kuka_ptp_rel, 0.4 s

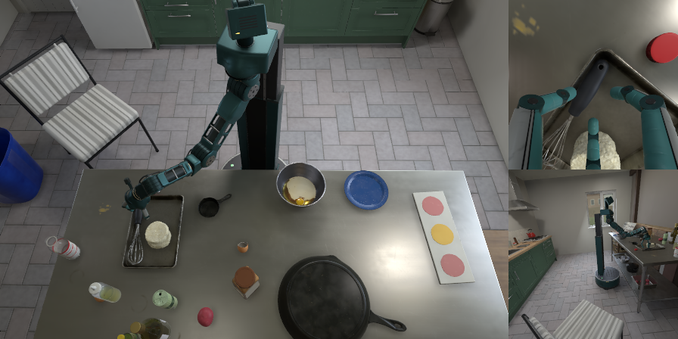R joints 26 45 71 -32 -76 -143, 589 -328 941, 7 -17 -98, -39 90 -18, 61, tips 0 -39 153, 33 19 153, -34 19 152. Torso joints 654. Base. Camera 956 339 2306, -45 -16 -88, -29 96 -2

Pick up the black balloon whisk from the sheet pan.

PTP_REL {A1 -1.21, A2 -3.33, A3 1.17, A4 -2.49, A5 2.44, A6 2.28}
GRIP(61.0)
